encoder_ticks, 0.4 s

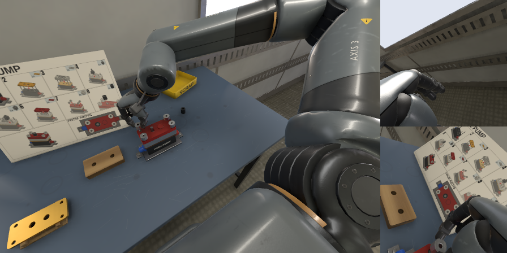R joints 115 79 -105 120 -85 43 -148, 472 -62 951, 0 0 -100, 82 57 -1, 6, tips 16 31 123, 25 61 124, 6 45 63, -14 43 56. L joints -35 59 64 135 60 -101 45, 313 566 1011, 0 1 -100, -70 -71 -1, 96, tips 17 13 122, 29 -106 123, 6 -107 125, -18 -107 121. Torso joints 532. Base. Camera 117 -41 1285, 57 -35 -74, -52 -85 0
3361,2942,854,3417,1077,2538,361,6,16,31,123,25,61,124,6,45,63,-14,43,56,1646,2723,2780,3579,2736,900,2555,96,17,13,122,29,-106,123,6,-107,125,-18,-107,121,532,0,0,2048

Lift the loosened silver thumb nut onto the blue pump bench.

3395,2941,859,3428,1047,2581,472,0,22,53,115,23,39,114,6,45,64,-13,43,56,1646,2722,2780,3579,2736,900,2554,96,17,13,122,29,-106,123,6,-107,125,-18,-107,121,532,0,0,2048
